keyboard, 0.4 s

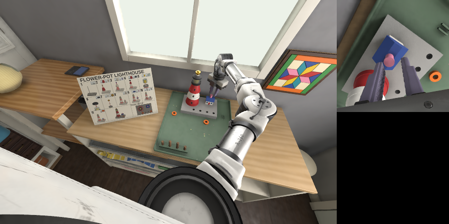R 291 561 614, 2 100 1, 55 0 -83, 27. Base. Camera 697, 0 78 63, 100 0 0

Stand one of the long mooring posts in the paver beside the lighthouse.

> a5 r17 s49 i4 q15 l4 z3
